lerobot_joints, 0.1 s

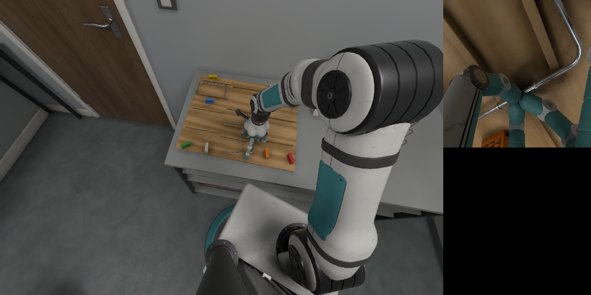R joints -39 30 118 -4 32 106, 420 283 18, 2 -3 -100, 44 -90 4, 2, tips 0 -7 133, 105 -34 136, 6 8 134, -6 8 134, -103 -34 137. Torso joints 641. Base. Camera -5 218 765, 37 21 -90, 49 -87 0
{"j1.pos": -39.1, "j2.pos": 30.2, "j3.pos": 118.0, "j4.pos": -3.7, "j5.pos": 32.1, "j6.pos": 106.3, "grip.pos": 2, "thumb_x.pos": 0.0, "thumb_y.pos": -7.1, "thumb_z.pos": 133.0, "index_x.pos": 104.6, "index_y.pos": -33.6, "index_z.pos": 136.3, "middle_x.pos": 6.4, "middle_y.pos": 7.9, "middle_z.pos": 133.8, "ring_x.pos": -6.4, "ring_y.pos": 8.1, "ring_z.pos": 134.2, "little_x.pos": -103.1, "little_y.pos": -33.7, "little_z.pos": 137.2, "t1.pos": 641.0, "forward.pos": 0.0, "left.pos": 0.0, "turn_left.pos": 0.0}

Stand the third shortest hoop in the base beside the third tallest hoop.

{"j1.pos": -39.0, "j2.pos": 29.9, "j3.pos": 118.0, "j4.pos": -3.2, "j5.pos": 32.4, "j6.pos": 105.7, "grip.pos": 0, "thumb_x.pos": 0.0, "thumb_y.pos": -1.6, "thumb_z.pos": 129.1, "index_x.pos": 98.5, "index_y.pos": -31.6, "index_z.pos": 140.4, "middle_x.pos": 2.0, "middle_y.pos": 2.4, "middle_z.pos": 129.3, "ring_x.pos": -2.1, "ring_y.pos": 2.5, "ring_z.pos": 129.2, "little_x.pos": -97.0, "little_y.pos": -31.6, "little_z.pos": 141.2, "t1.pos": 641.0, "forward.pos": -0.1, "left.pos": -0.1, "turn_left.pos": 0.0}
